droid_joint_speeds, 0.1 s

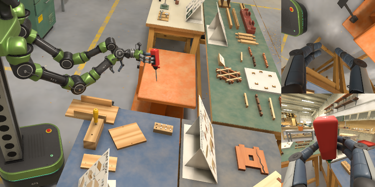R joints -12 46 79 -38 -41 110, 865 -220 1132, 63 -77 12, -78 -61 13, 35, tips 0 -27 145, 12 26 146, -12 25 146. L joints -10 41 80 -6 -88 -161, 710 109 831, -11 -11 -99, 98 16 -12, 34, tips 0 27 145, 12 -25 146, -12 -25 147. Torso joints 438. Base. Camera 213 -1619 2108, 30 71 -64, 95 -31 9

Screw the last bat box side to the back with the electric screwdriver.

[0.31, 0.14, -0.35, 0.07, 0.20, 0.10, 0.84, 0.000, 0.000, 0.000, 0.000, 0.000, 0.000, 0.000, 0.000, 0.000, 0.00, 0.00, 0.00, 0.00, 0.00, 0.00, 0.73, 0.000, 0.000, 0.000, 0.000, 0.000, 0.000, 0.000, 0.000, 0.000, 0.000, 0.000, 0.000, 0.00]
